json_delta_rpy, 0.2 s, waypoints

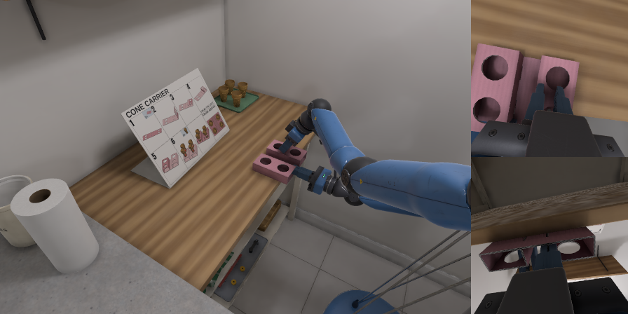R 537 -130 880, 99 12 0, -12 99 0, 2. L 620 -182 916, 45 5 -89, 13 -99 1, 20. Base. Camera 193 610 1591, 50 -58 -64, -76 -65 0

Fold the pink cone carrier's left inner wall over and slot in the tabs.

{"right": {"position": {"x": 0.8, "y": -0.7, "z": -3.3}, "rotation": {"roll": -0.2, "pitch": 0.2, "yaw": -0.6}, "grip": 0.00}, "left": {"position": {"x": -0.4, "y": 2.3, "z": -4.2}, "rotation": {"roll": 0.4, "pitch": 0.3, "yaw": 0.0}}, "base": {"forward": 0.0, "left": 0.1, "turn_left": 0.0}}
